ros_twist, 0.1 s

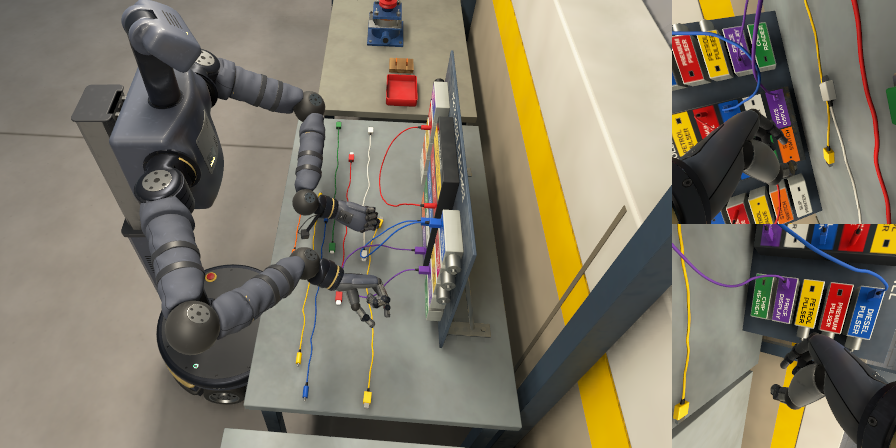R 538 -388 192, 45 -69 -57, 84 55 1, 16, tips 15 25 124, 15 68 125, 6 44 74, -10 40 66, -21 39 59. L 547 -6 91, 63 58 -51, -69 72 -2, 17, tips 15 -25 125, 15 -69 125, 7 -44 74, -10 -40 66, -21 -39 59. Base. Camera 435 -960 1260, 0 62 -78, 100 -1 0

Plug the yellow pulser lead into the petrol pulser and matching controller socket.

right_twist: {linear: {x: -0.020, y: -0.133, z: -0.143}, angular: {x: 0.00, y: 0.00, z: -0.66}}
right_gripper: {position: 0.016}
right_thumb: {thumb_x: 0.000, thumb_y: 0.000, thumb_z: 0.000}
right_index: {index_x: 0.000, index_y: 0.000, index_z: 0.000}
right_middle: {middle_x: 0.000, middle_y: 0.000, middle_z: 0.000}
right_ring: {ring_x: 0.000, ring_y: 0.000, ring_z: 0.000}
right_little: {little_x: 0.000, little_y: 0.000, little_z: 0.000}
left_twist: {linear: {x: 0.028, y: 0.085, z: -0.071}, angular: {x: -0.09, y: 0.08, z: 0.68}}
left_gripper: {position: 0.017}
left_thumb: {thumb_x: 0.000, thumb_y: 0.000, thumb_z: 0.000}
left_index: {index_x: 0.000, index_y: 0.000, index_z: 0.000}
left_middle: {middle_x: 0.000, middle_y: 0.000, middle_z: 0.000}
left_ring: {ring_x: 0.000, ring_y: 0.000, ring_z: 0.000}
left_little: {little_x: 0.000, little_y: 0.000, little_z: 0.000}
cmd_vel: {linear: {x: 0.000, y: 0.000}, angular: {z: 0.00}}
